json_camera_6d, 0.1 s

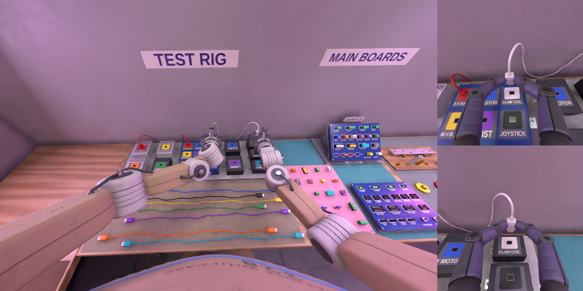R 195 -61 734, 3 -49 87, 100 -1 -3, 10, tips 0 -11 145, 0 15 146. L -38 -47 722, -5 -35 94, 100 -1 5, 10, tips 0 13 146, 0 -13 146. Base. Head 0 48. Camera 1436, 0 -67 -75
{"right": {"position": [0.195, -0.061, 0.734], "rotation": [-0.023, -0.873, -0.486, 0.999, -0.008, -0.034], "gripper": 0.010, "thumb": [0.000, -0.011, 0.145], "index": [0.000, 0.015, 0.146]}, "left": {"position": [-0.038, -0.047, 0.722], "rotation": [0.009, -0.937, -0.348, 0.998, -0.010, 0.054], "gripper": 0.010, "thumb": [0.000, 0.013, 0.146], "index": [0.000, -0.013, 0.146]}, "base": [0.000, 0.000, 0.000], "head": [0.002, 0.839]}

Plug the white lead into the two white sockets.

{"right": {"position": [0.194, -0.048, 0.749], "rotation": [-0.023, -0.873, -0.488, 0.999, -0.007, -0.034], "gripper": 0.000, "thumb": [0.000, 0.007, 0.136], "index": [0.000, -0.013, 0.131]}, "left": {"position": [-0.039, -0.035, 0.736], "rotation": [0.010, -0.937, -0.348, 0.998, -0.010, 0.055], "gripper": 0.000, "thumb": [0.000, -0.006, 0.137], "index": [0.000, 0.017, 0.130]}, "base": [0.000, 0.000, 0.000], "head": [0.002, 0.839]}
